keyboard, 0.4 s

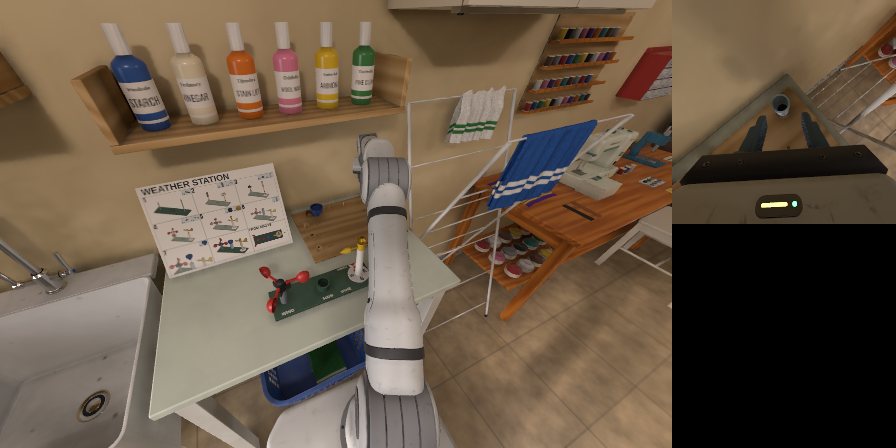R 133 527 909, 10 87 47, 98 -1 -20, 49. Base. Camera 660, 0 65 76, 100 0 0

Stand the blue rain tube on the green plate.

> a2 f7 w10
